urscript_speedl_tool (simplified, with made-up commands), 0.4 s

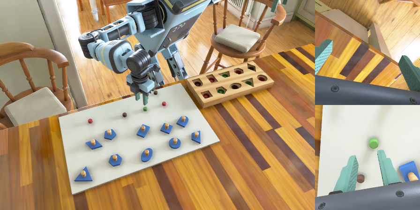R -69 779 732, 0 100 1, 78 0 -62, 33. L 630 607 1238, 0 100 0, 73 0 69, 110. Base. Camera 853, 0 74 67, 100 0 0

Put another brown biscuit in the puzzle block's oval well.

right: speedl(in_tool([-0.160, -0.071, 0.017, 0.00, -0.01, 0.31]), a=5)
right: rq_move(178)
left: speedl(in_tool([0.000, 0.000, 0.000, 0.00, 0.00, 0.00]), a=5)
left: rq_move(0)
set_base([0.000, 0.000, 0.000])
